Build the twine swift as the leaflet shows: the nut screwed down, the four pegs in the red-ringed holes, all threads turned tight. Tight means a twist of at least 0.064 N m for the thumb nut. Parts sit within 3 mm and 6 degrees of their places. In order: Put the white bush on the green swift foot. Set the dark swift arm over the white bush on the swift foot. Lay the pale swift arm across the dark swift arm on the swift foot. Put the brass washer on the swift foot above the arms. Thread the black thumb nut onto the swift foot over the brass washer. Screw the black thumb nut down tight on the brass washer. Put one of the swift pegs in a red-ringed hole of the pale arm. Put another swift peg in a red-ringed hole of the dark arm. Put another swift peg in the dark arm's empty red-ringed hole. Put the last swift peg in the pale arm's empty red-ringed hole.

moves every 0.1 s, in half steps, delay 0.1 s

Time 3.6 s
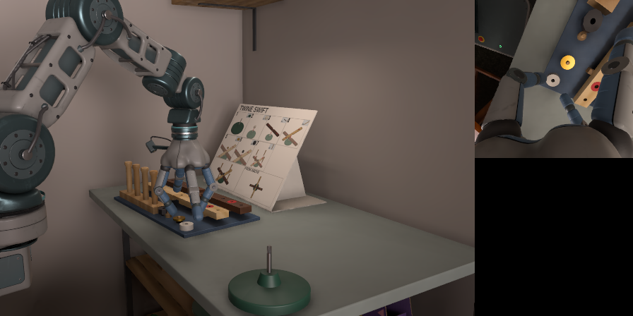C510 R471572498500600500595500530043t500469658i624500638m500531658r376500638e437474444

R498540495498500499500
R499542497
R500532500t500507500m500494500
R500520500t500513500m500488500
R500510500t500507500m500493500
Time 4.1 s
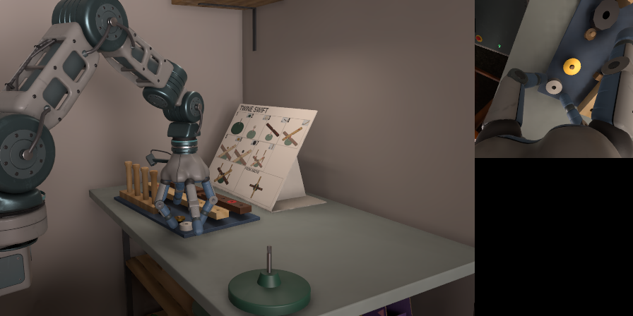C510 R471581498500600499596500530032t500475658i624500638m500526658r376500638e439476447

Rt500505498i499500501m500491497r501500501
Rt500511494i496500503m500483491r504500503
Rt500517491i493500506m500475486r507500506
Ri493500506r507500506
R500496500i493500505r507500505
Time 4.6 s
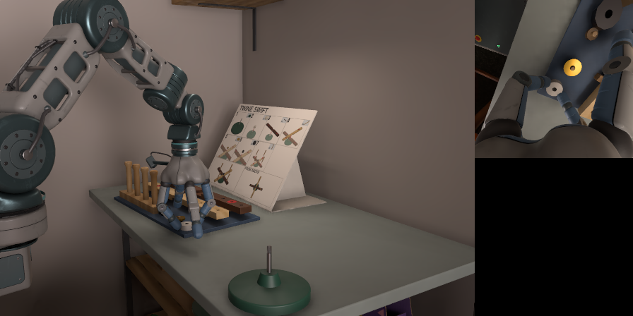C510 R471581498500600499595500530024t500479656i619500642m500522657r381500642e439476447

R500478500i493500505r507500505
R502456497501502498500i493500505m500476487r507500505
R510438478508506493500i493500505r507500505
R521430454515512485500t500515493i493500505r507500505
R536436424523520479500i493500504r507500504
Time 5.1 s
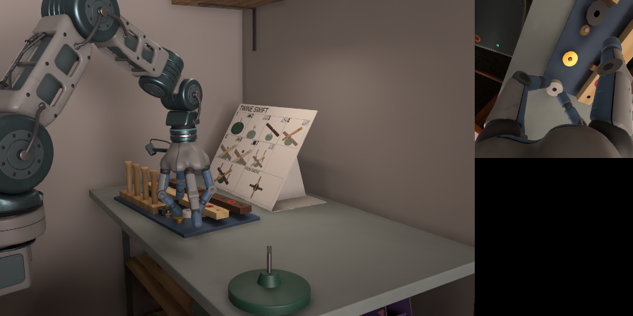C510 R474569493506600505597493525023t500479656i608500651m500522657r392500651e434470437

R548448403531526474500
R553456392533530475500
R553458392531530478500i496500502r504500502
R556464396517530486500
R557468394506532494500i496500502r504500502
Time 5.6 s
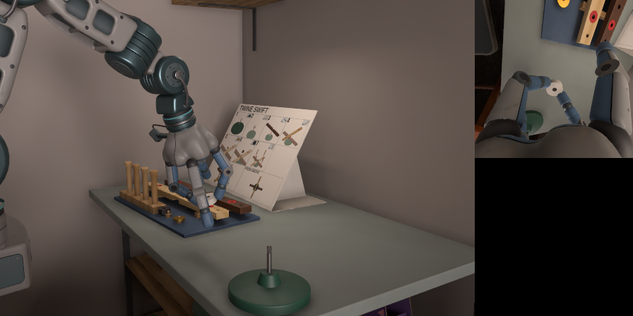C510 R488557466530592525595471495023t500479656i601500654m500522657r399500654e420462410

R560472394501534498500
R559474391499534502500e495504468
R561478392493532517500i498500501r502500501e528518483
R562484393487532536500e569522500
R566492395483532546500e603530509
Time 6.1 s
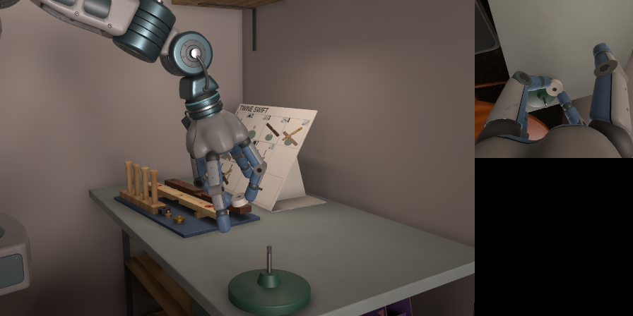C510 R502550439528595514592477469023t500479656i598500656m500522657r402500656e420463403

R563502404482530545500
R542522429487522532500
R524544461492512518500
R511546485
R504534497497502501500
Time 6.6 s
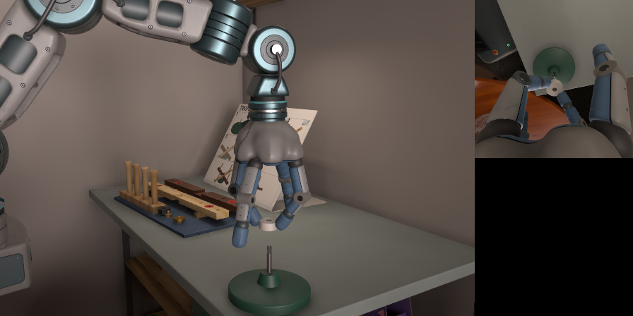C510 R513556420500600501588500452023t500479656i598500656m500522657r402500656e444471405

R499516502
hold
R500500500
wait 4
R500502500
R500506500
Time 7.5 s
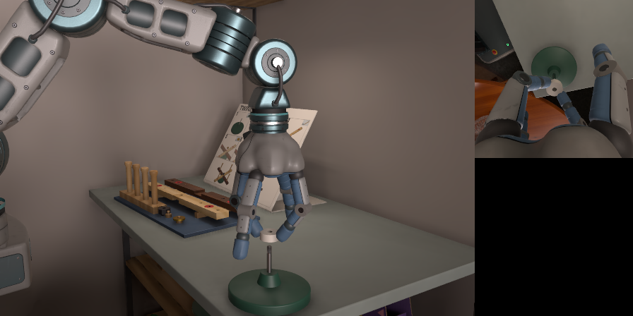C510 R513559420501600500588500452023t500479656i598500656m500522657r402500656e445473406

R499510502
R499512502
R499512502
R500510500
R500510500
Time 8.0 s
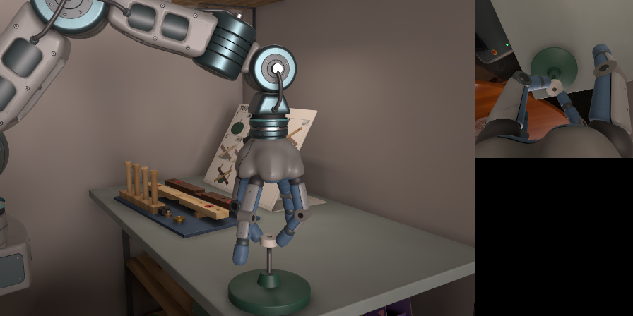C510 R513562420500600500588500452023t500479656i598500656m500522657r402500656e446473406

R500512500
R500512500
R500510500
R500510500
R500510500
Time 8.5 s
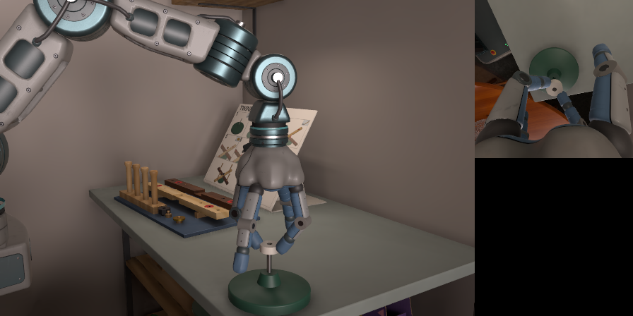C510 R513565420500600500588500452023t500479656i598500656m500522657r402500656e447474406

R500510500
R500512500
R500512500
R500512500
R500510500
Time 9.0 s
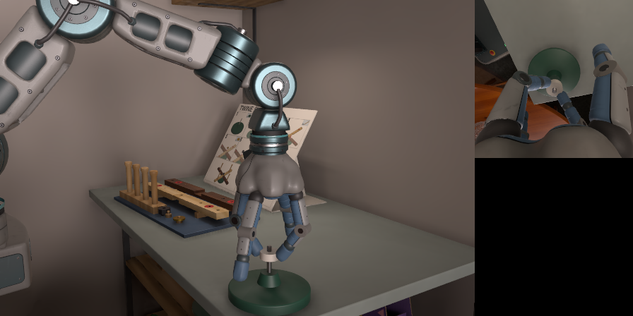C510 R513568420500600500588500452023t500479656i598500656m500522657r402500656e448475406

R500510500
R500510500
R500512500
R500512500
R500510500
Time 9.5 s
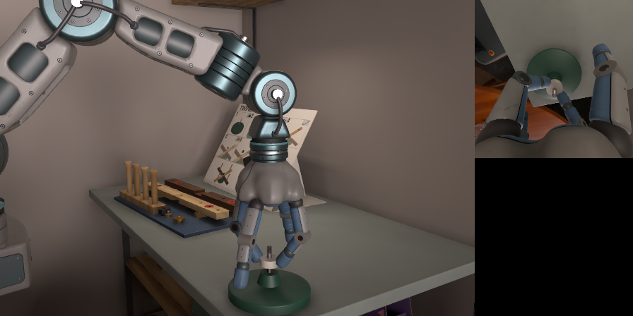C510 R513571420500600500588500452023t500479656i598500656m500522657r402500656e449476407

R500510500
R500512500
R500508500
hold
R500500500
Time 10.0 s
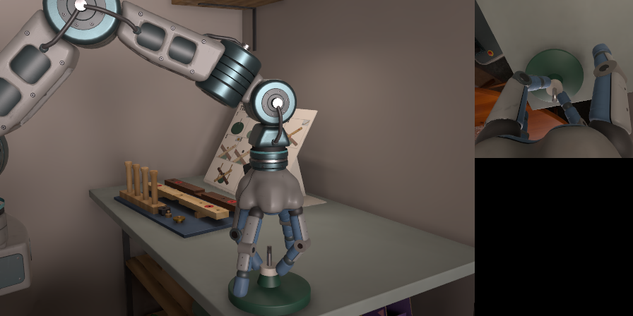C510 R513573420500600500588500452023t500479656i598500656m500522657r402500656e449476407

hold
hold
R500498500t500507497m500487494
Rt500499500m500499500
R500498500t500498500m500502500
Rt500496500m500504500
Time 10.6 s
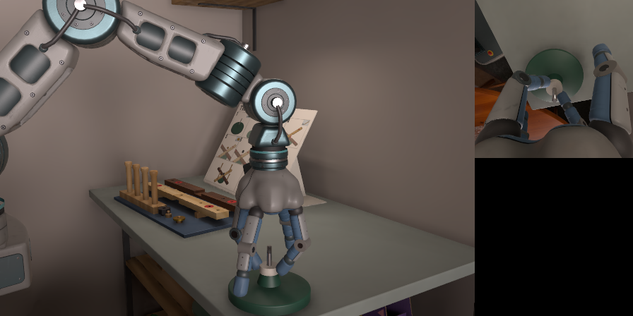C510 R513573420500600500588500452026t500477657i598500656m500523657r402500656e449476407

Rt500493500i508500496m500508500r492500496
Rt500492500i515500491m500508500r485500491
Ri515500491m500505500r485500491
R500496500i514500490r486500490
R499476502t500499501i513500490r487500490
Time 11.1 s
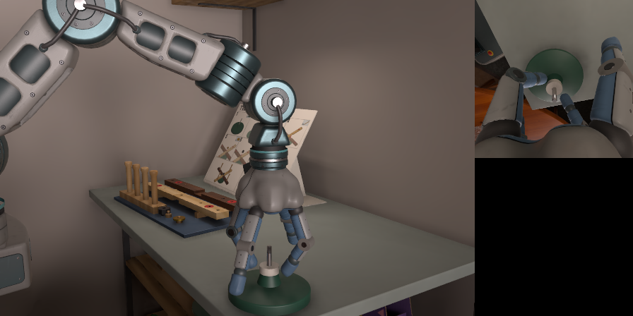C510 R513573420500600500588500452043t500469657i611500648m500531657r389500648e449476407

R498456508501498498500i511500491r489500491
R490444531504490493500m500501500e466480499
R483444559508480486500e452478500
R474456591513472477500
R470474611514466471500
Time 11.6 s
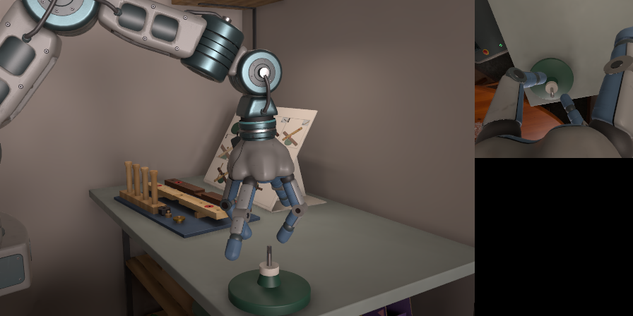C510 R510560432511599506593492463045t500468658i624500638m500532657r376500638e439470407

R467484619513464468500
R466484621511464467500
R466486621509464471500
R469488620507466476500
R470492623503468486500
